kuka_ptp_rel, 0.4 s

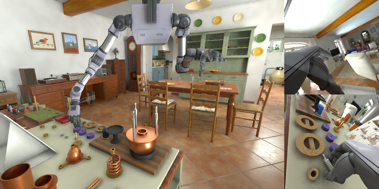R joints -18 38 64 94 -29 -72, 252 -526 27, 0 1 -100, 97 26 0, 35, tips 15 22 124, 23 72 125, 5 72 125, -11 40 66, -27 38 59. L joints -20 6 135 11 -35 12, 457 248 426, 66 -26 -71, -75 -13 -65, 96, tips 15 12 123, 26 -105 124, 5 -106 125, -16 -106 122, -40 -102 103. Torso joints 706. Base. Camera 1142 -49 467, -97 -2 -25, -2 100 -1

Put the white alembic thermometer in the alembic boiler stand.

R: PTP_REL {A1 -3.01, A2 -2.82, A3 5.13, A4 -17.94, A5 8.00, A6 24.95}
R: GRIP(30.8)
R: SET_thumb({thumb_x 0.4, thumb_y 1.8, thumb_z 0.3})
R: SET_index({index_x -0.2, index_y -1.7, index_z 0.0})
R: SET_middle({middle_x 0.0, middle_y -1.8, middle_z 0.1})
R: SET_ring({ring_x 0.0, ring_y -0.2, ring_z 0.1})
R: SET_little({little_x 0.0, little_y 0.0, little_z -0.8})
